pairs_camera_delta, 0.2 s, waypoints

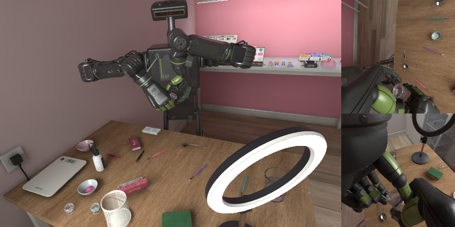R 4 -33 838, 42 43 80, 49 63 -60, 1, tips 17 31 123, 17 50 124, 6 46 60, -10 43 56, -22 42 51. L 8 -68 817, -53 75 39, -78 -25 -57, 47, tips 18 -16 124, 23 -78 125, 7 -77 125, -10 -40 60, -22 -40 55. Base. Camera 621, -8 -89 -45

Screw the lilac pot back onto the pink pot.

R: position x=+0 y=+0 z=+0 rotation rx=+0.0 ry=+0.0 rz=+0.1 grip=-1 thumb thumb_x=+2 thumb_y=+24 thumb_z=-8 index index_x=+4 index_y=-22 index_z=-11 middle middle_x=+0 middle_y=-1 middle_z=+2 ring ring_x=+0 ring_y=+0 ring_z=+1 little little_x=+0 little_y=+0 little_z=+0 | L: position x=-1 y=+1 z=-2 rotation rx=-0.3 ry=-0.3 rz=+0.0 grip=-3 thumb thumb_x=-3 thumb_y=-2 thumb_z=+0 index index_x=+0 index_y=+1 index_z=+0 middle middle_x=+0 middle_y=+1 middle_z=+0 ring ring_x=+0 ring_y=+0 ring_z=+3 little little_x=+0 little_y=+0 little_z=+2 | base forward=+0 left=+0 turn_left=+0.0
